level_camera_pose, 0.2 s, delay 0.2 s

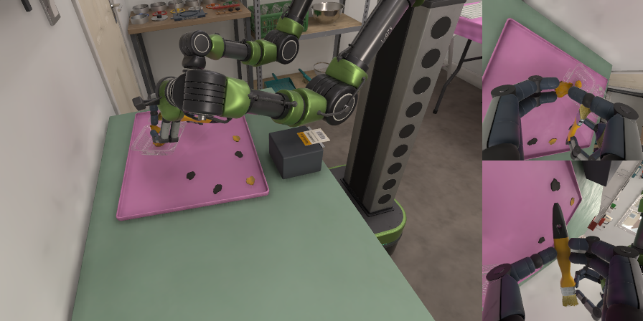R -139 469 741, 28 48 -83, 63 -75 -22, 15, tips 0 -16 129, 12 16 130, -12 16 130. L -236 402 612, -56 80 24, -37 -49 79, 13, tips 0 16 129, 12 -13 131, -12 -15 131. Base. Camera 1411, -5 64 77, 100 7 0
R465617435528548417563425478015t500500500i500500500m500500500 L441600403444580524463451579013t500500500i500500500m500500500 B500500500

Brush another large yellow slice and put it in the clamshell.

R462595456508542410540416464000t500512493i500490495m500490495 L433613424471595511447474581000t500494497i500504498m500504498
